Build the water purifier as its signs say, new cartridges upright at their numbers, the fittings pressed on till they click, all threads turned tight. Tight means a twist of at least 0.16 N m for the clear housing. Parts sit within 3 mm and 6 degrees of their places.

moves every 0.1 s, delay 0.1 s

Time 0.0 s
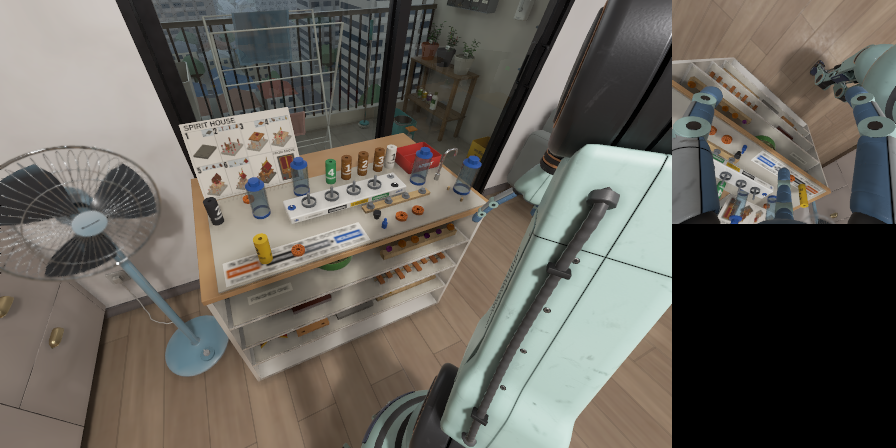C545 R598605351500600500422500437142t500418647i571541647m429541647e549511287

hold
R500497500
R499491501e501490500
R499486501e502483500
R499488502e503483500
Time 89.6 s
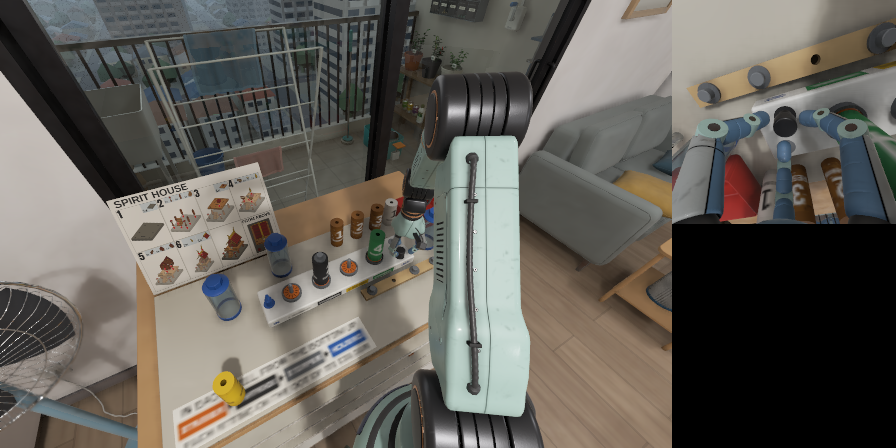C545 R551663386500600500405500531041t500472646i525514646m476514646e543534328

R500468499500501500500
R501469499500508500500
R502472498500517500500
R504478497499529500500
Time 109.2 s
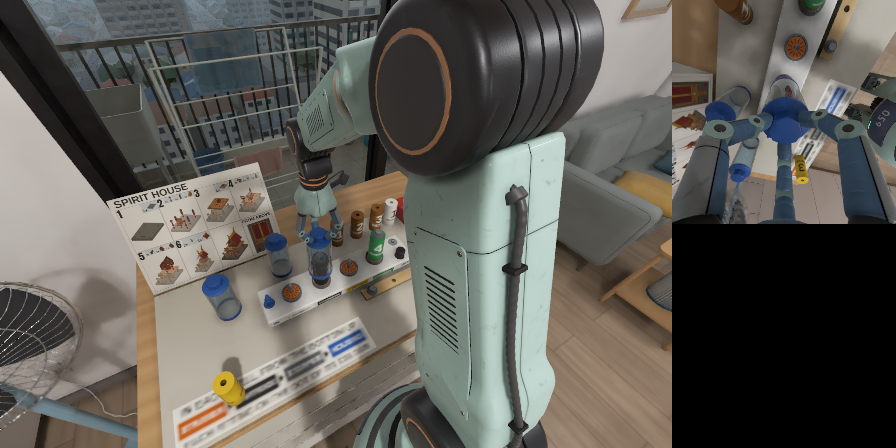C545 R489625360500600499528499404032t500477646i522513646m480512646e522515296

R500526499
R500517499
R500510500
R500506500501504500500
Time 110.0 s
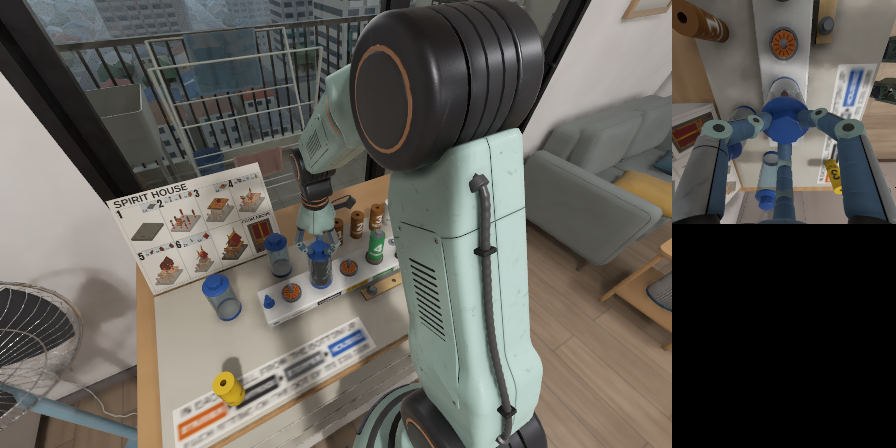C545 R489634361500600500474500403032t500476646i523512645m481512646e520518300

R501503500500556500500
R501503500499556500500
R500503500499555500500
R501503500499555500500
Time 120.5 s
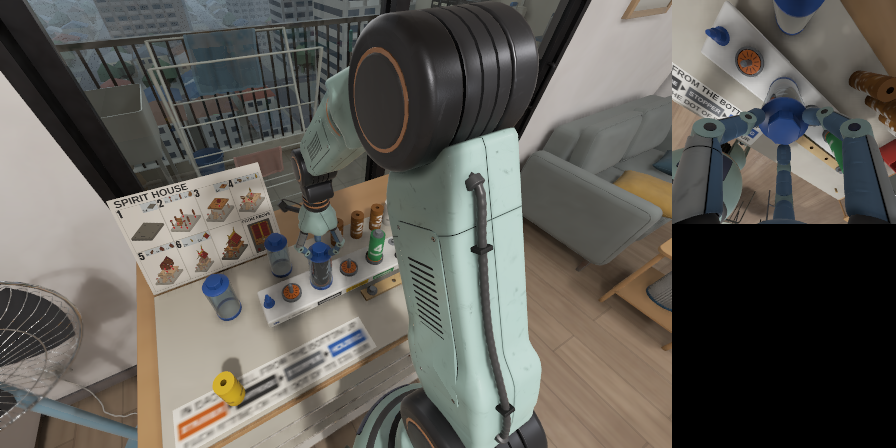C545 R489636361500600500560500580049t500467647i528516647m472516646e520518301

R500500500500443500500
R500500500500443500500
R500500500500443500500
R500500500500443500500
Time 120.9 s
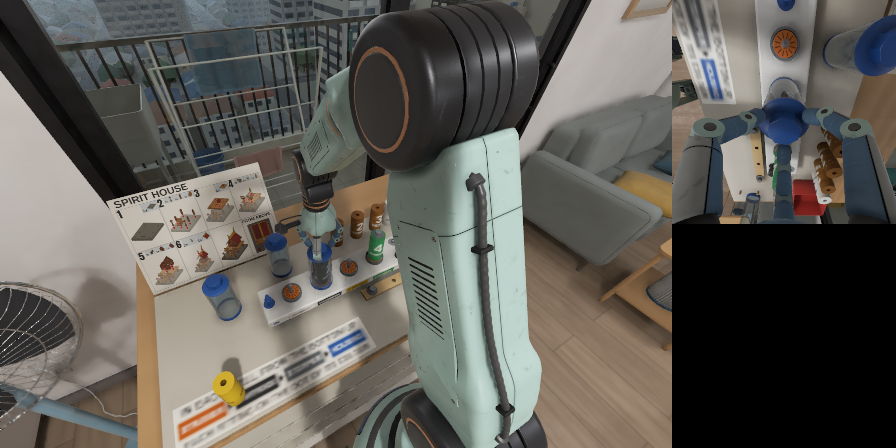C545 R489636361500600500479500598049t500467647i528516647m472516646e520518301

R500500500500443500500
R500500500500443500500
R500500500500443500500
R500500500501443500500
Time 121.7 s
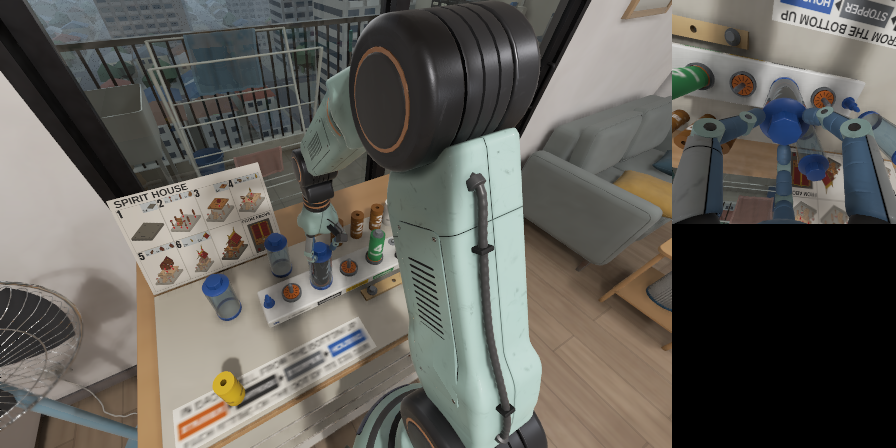C545 R489636361500600500406500465049t500467647i528516647m472516646e520518301

R500500500500489500500
hold
hold
Rt500511500i490495500m509495500
Rt500504499i496498499m503498499
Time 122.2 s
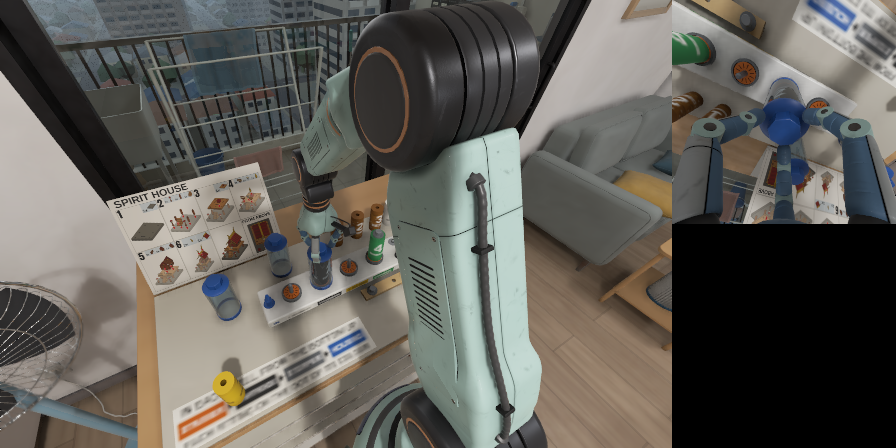C545 R489636361500600500410500456049t500467647i528516647m472516646e520518301

Rt500511497i487492495m513493496
Rt500505500i496497500m503498501
Rt500500501i501501501m498501501
Rt500505498i491495497m508496497
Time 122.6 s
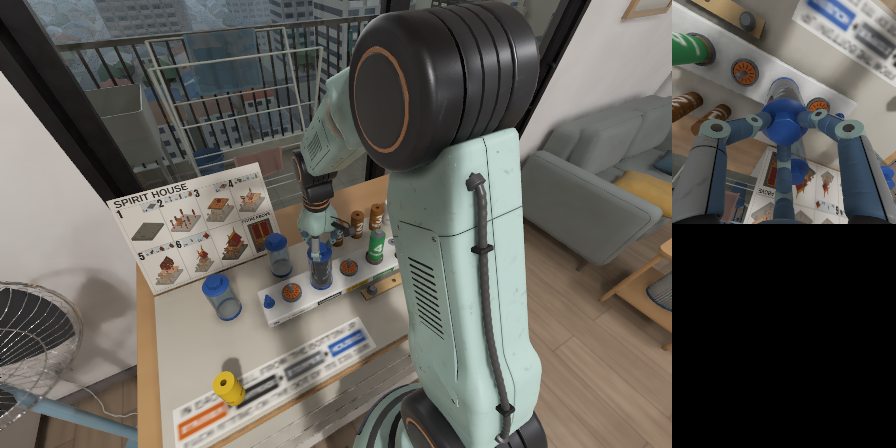C545 R489636361500600500410500457036t500475647i523513647m477513646e520518301

Rt500514493i480489489m519489490
Rt500520490i474485484m526485485
R500500500500511500500t500518491i475486485m524486486
R500500500500531500500
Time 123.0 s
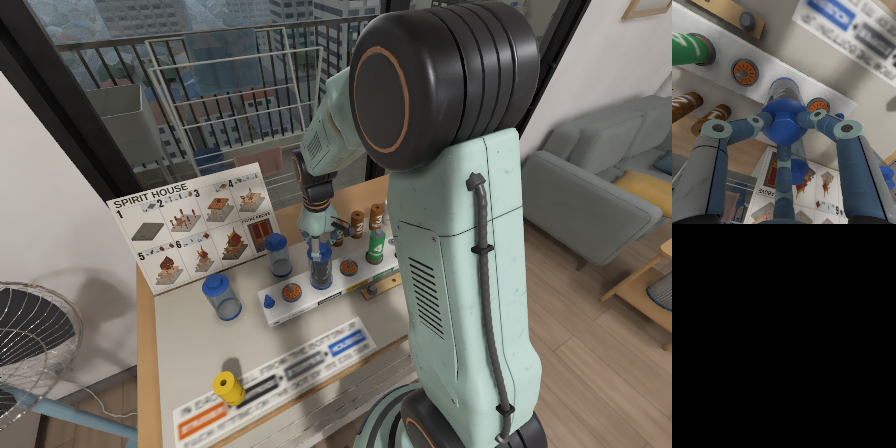C545 R489636361500600500409500458032t500476645i521512646m479513645e520518301

R500500500500545500500
R500500500500549500500i475487486
R500500500500549501500
R500500500500549501500
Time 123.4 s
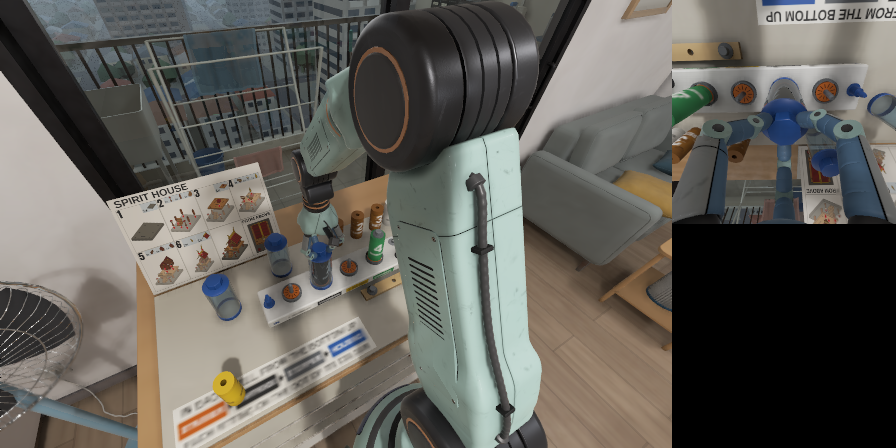C545 R489636360500600500403500523032t500477645i521512646m479513645e520518301

R500500500500550500500
R500500500499550500500
R500500501500549500500
R500499501500549500500
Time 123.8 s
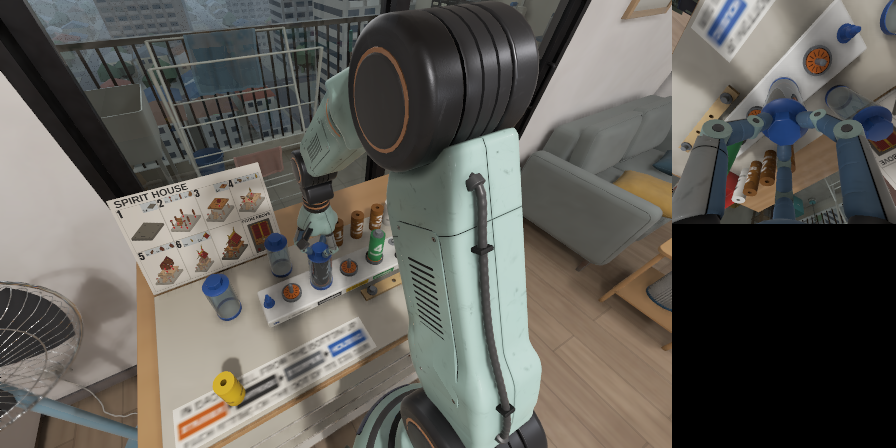C545 R489636360500600500444500583032t500477645i522512646m479513645e520518301

R500499500500544500500
R501500500500534501500
R501499500500526501500
R501499500500525500500
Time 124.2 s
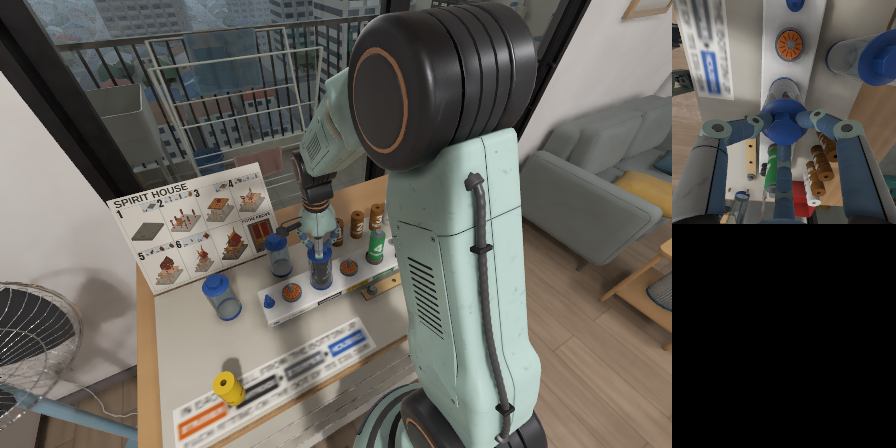C545 R489636360500600500500500600032t500476645i522511646m479513645e520518301

R500499500500524500500i474489486
R500499500500524500500
R500499500500524500500i472490486m521484487
R500499501500525500500
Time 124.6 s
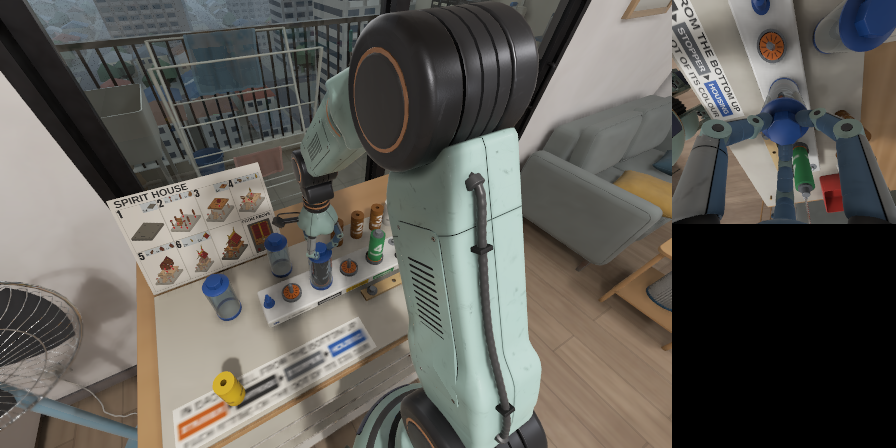C545 R489636360500600500536500593032t500476645i523510646m481514645e520518301

R500499501500521500500i471492485m520483487
R500499500500514500500
R500500500500499500500
Ri470494485m517481488
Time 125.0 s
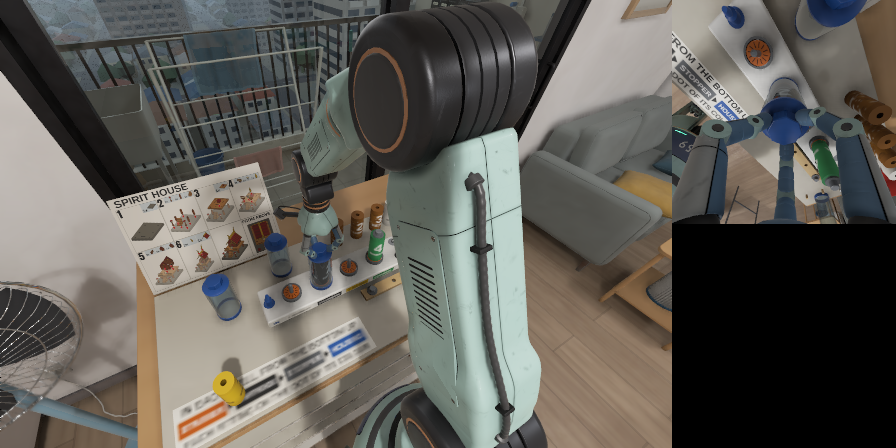C545 R489636360500600500557500582033t500476645i524509646m482515645e520518301

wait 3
Rt500515493i473493487m516484489
R500499500t500507498i489497496m507493497
R500498500t500499500i501500500m499500500
R500496500t500497500i502501500m498501500
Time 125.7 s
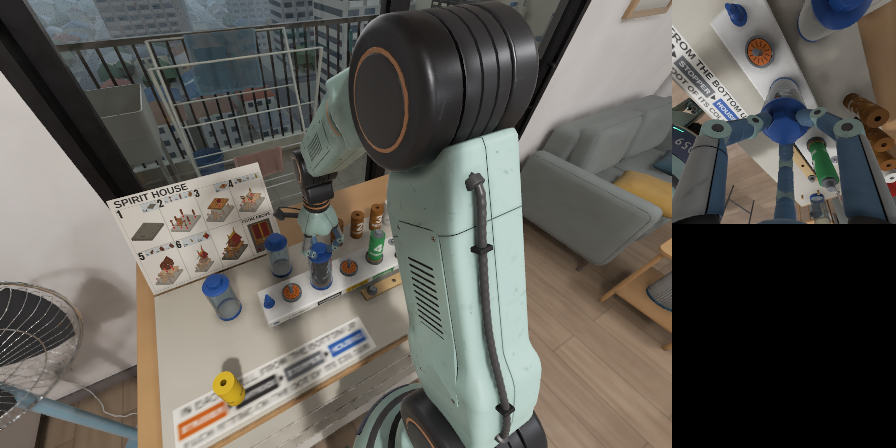C545 R489636360500600500553500585035t500475646i525510646m480515645e520518301

R500490501t500496500i503503500m496502500
R501484501500500500500t500494500i504505500m494502500
R509482503500497500500m494501501
R518484508500494500500
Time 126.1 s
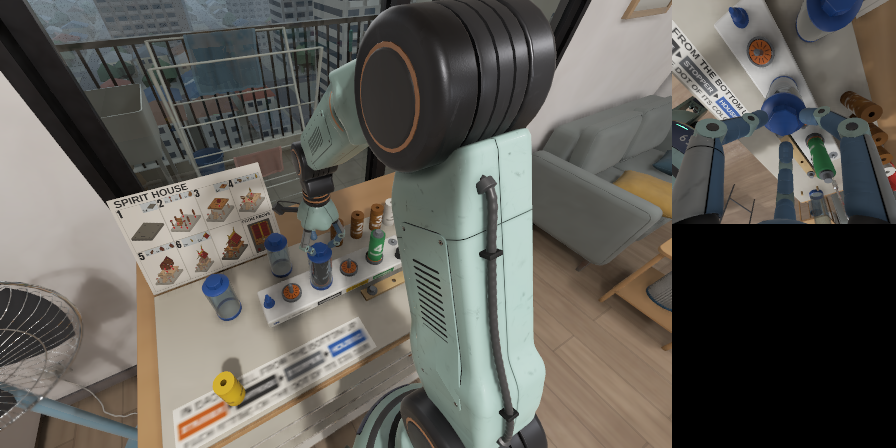C545 R491630361500600500551500586046t500469646i528515646m475517646e522516298

R531488514500490500500t500498501i500502501m497500501
R542492519500486500500i500501500
R550495523500484499500
R555498525500482499500
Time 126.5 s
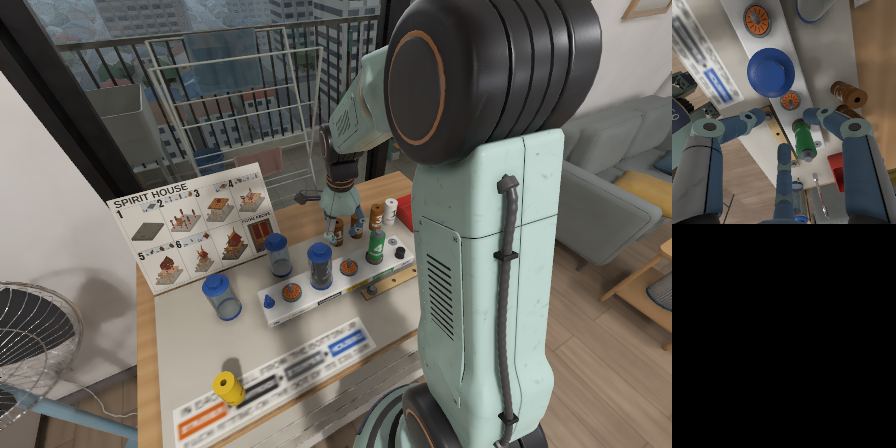C545 R508626369500600500534500594050t500467647i529516647m472516647e528516300

R557502525500481499500
R556504525500482499500
R556505525501482499500
R556506526501481499500
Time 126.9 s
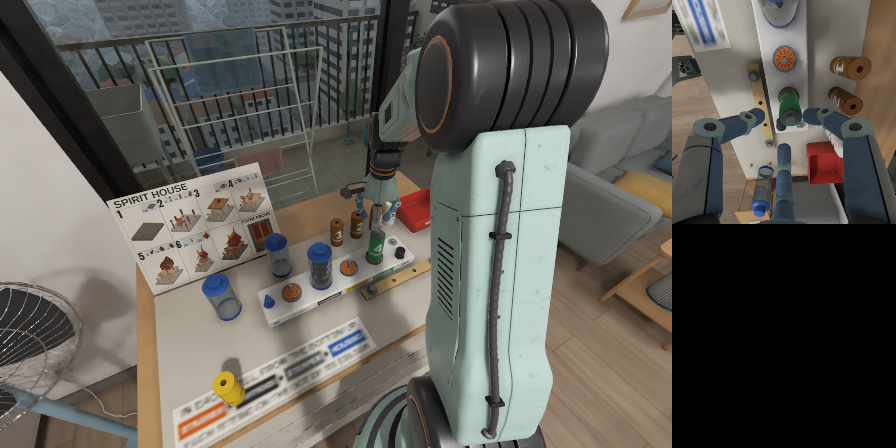C545 R532627381500600500507500600050t500467647i529516646m472516647e535519307

R556507526500481499500
R557508526500481499500
R556509525501481499500
R556509525501481499500
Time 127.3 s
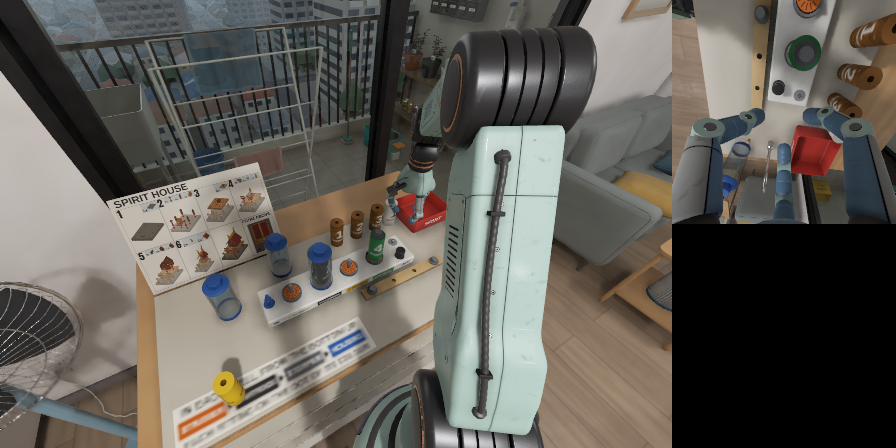C545 R557630393500600500478500598050t500467647i529516646m472516647e544525318

R555509525500481499500
R557509526500481499500
R557509526501481500500
R554509525501482500500
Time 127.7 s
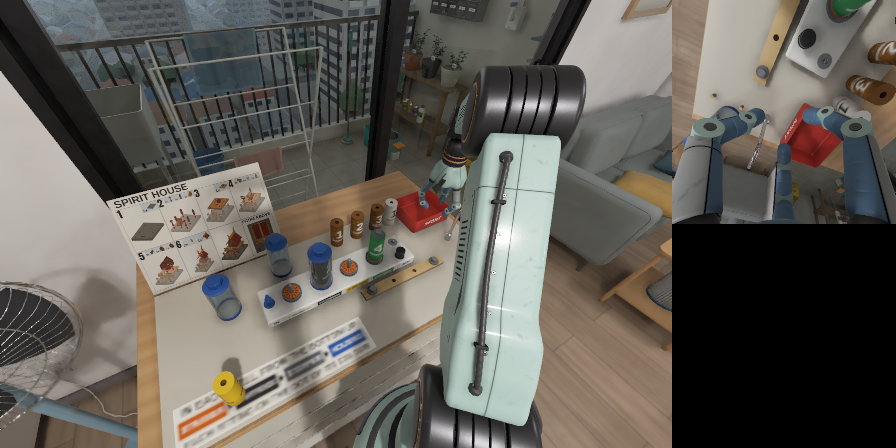C545 R581634404499600499451500587050t500467647i529516646m472516647e557537329

R547508521501484499500
R540508518501487499500
R527507513501491499500
R516506508501495499500
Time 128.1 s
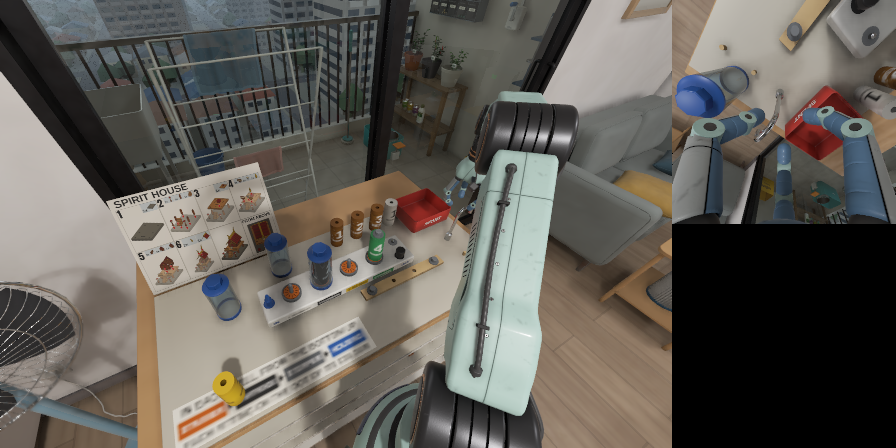C545 R598638412499600500435500576050t500467647i529516646m472516647e567549336

R508504504500497499500
R502503501
hold
hold
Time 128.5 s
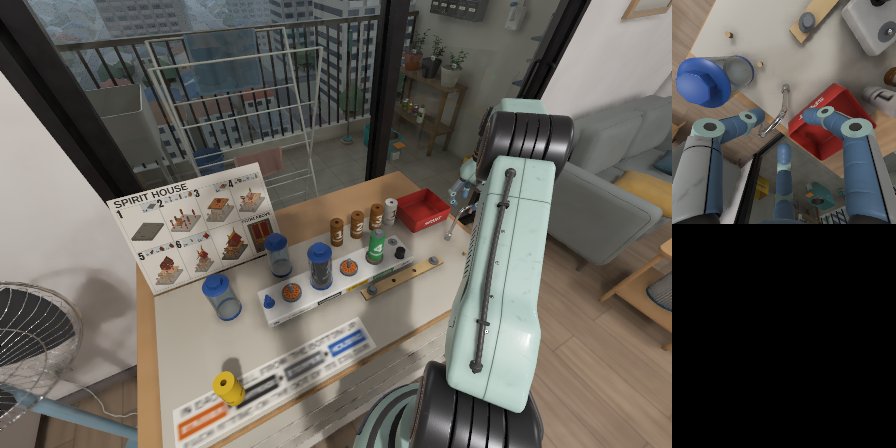C545 R600639413500600500433500574050t500467647i529516646m472516647e568551337

hold
Rt500502499i498499499m502498499
Rt500507498i493496498m508495498
Rt500502500i498499500m502499500
Rt500506499i493496499m507496498
Rt500500501i499500500m501499500
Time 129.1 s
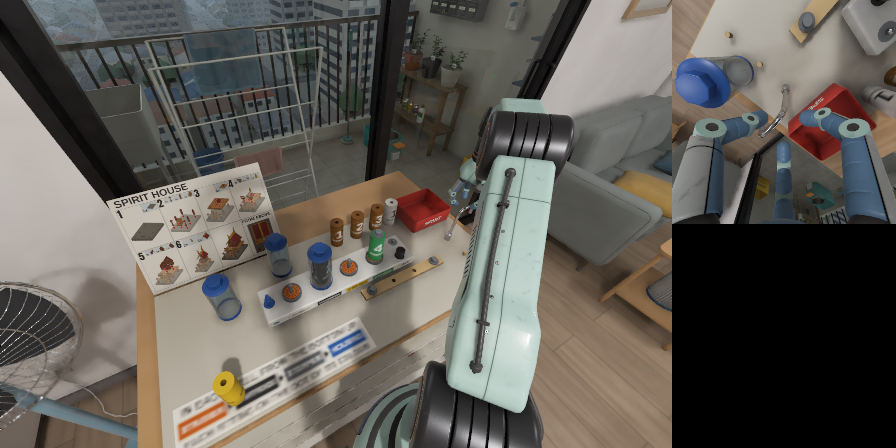C545 R600639413500600500433500574041t500471646i525514645m476514646e568551337

Rt500499501i501501501m498501501
R500506500
R500517500
R500527500
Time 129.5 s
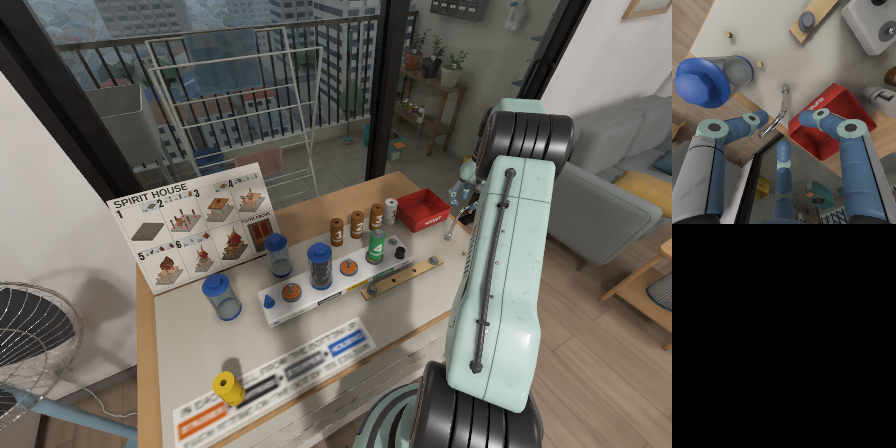C545 R600640414500600500433500574041t500471647i525514646m476514646e568551337

R499531500
R499532500
R499533500
R500531500
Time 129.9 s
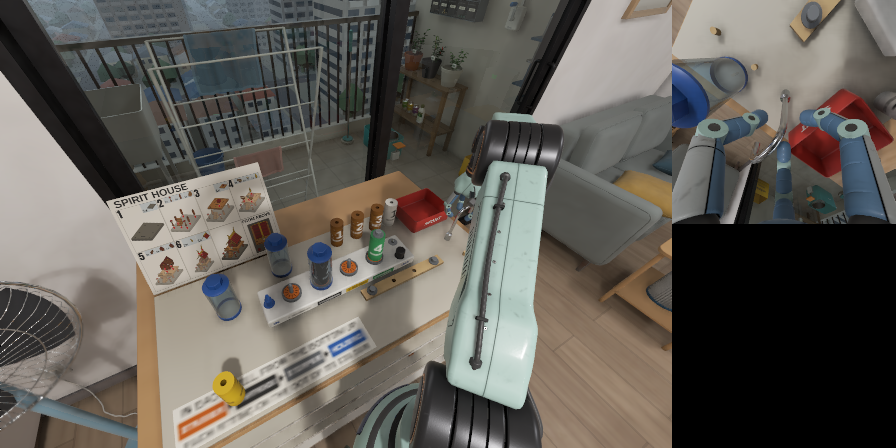C545 R600654413500600499433501574042t500471647i525515646m475514647e569558341

R500529500
R500525500
R499519500
R499512500
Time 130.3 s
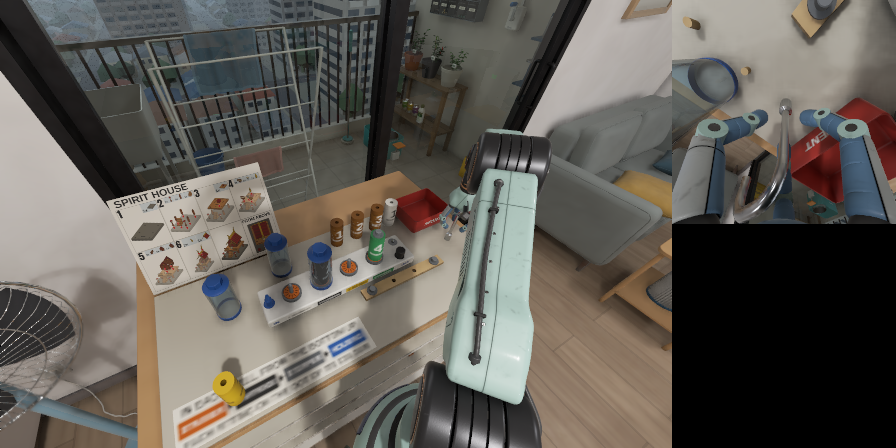C545 R600667413500600499433500574042t500471647i525515646m475514647e570563343

R500505500
hold
hold
Rt500506500i496498500m504498500
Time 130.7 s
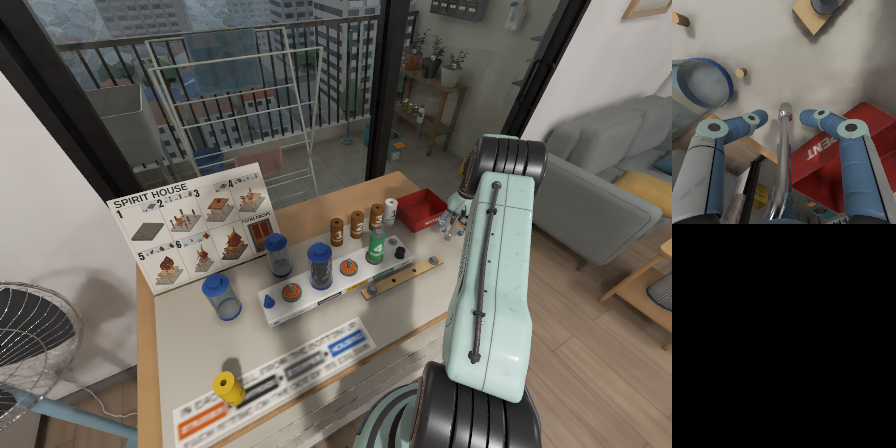C545 R600669413500600500433500574042t500471647i525515646m475514647e570564344

hold
Rt500506500i496498500m504498500
Rt500506500i496498500m504498500
Rt500506500i496498500m504498500
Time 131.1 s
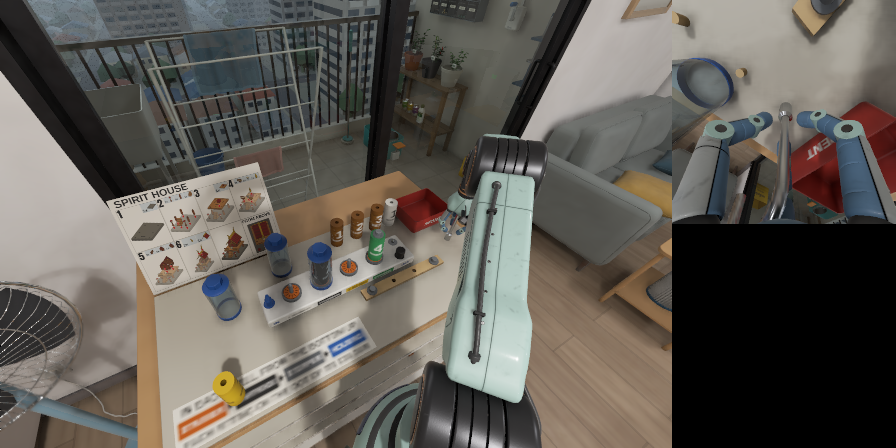C545 R600669413500600500433500574031t500478647i521512646m479512647e570564344

Rt500506500i496498500m504497500
Rt500506500i496498500m504497500
Rt500506500i496497500m504497500
Rt500506500i496497500m505498500
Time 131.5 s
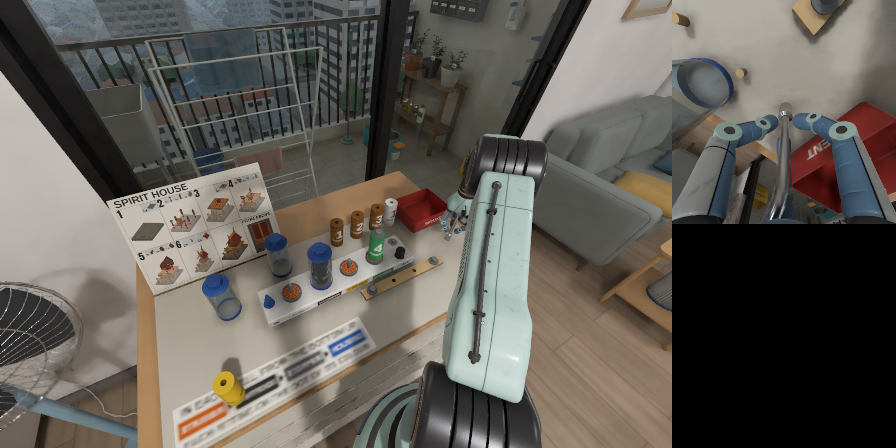C545 R600669413500600500433500574019t500486647i516510647m484509647e570564344

Rt500506500i496497500m505498500
Rt500506500i496498500m505498500
Rt500506500i496498500m505497500
Rt500505500i495498500m505497500
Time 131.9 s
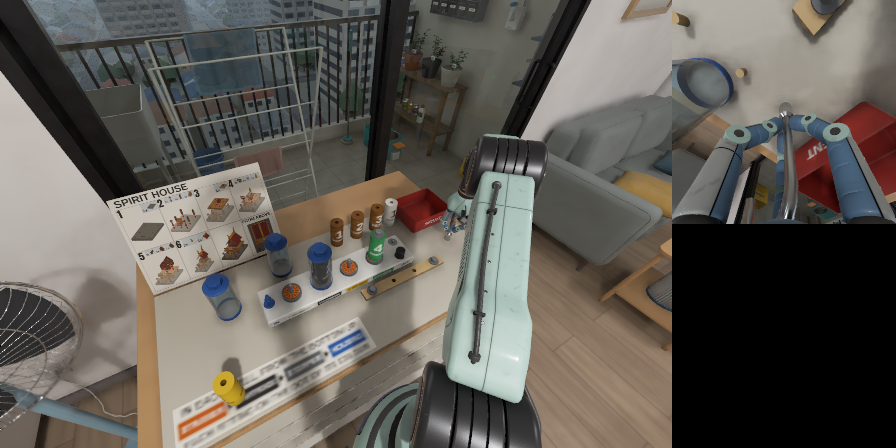C545 R600669413500600500433500574007t500492647i513507647m489507647e570564344

Rt500500499i500500499m503498500
Rt500512493i486492491m514492491
Rt500523485i473484480m526485479
Rt500524484i472484478m527484477
